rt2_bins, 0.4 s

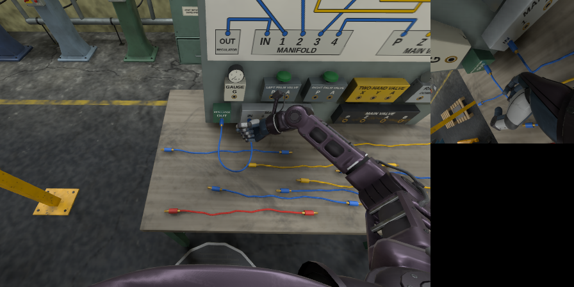R 518 -56 946, -4 99 -14, 37 -12 -92, 17, tips 14 18 91, 14 60 92, 5 36 62, -8 34 55, -18 33 50. Base. Head 2 56. Camera 122 -1 1446, 56 2 -83, 3 -100 0

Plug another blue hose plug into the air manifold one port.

0 119 108 143 109 84 166 198 128 128 128 128 128 128 128 128 128 128 128 128 128 128 128 128 128 128 128 128
